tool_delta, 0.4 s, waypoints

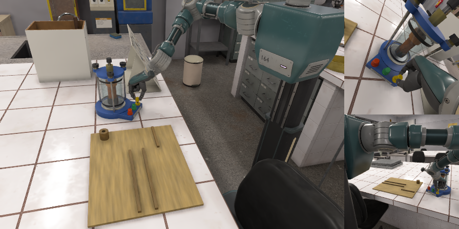R -140 581 1019, -1 100 1, -99 -1 17, 4, tips 15 34 124, 16 61 125, 7 45 63, -10 42 56, -22 42 51. Base. Camera 644, 2 55 84, 100 -4 0

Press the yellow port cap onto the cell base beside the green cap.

R500500509500500500496t502518493i503483494m500500500r500500500l500500500 B500500500
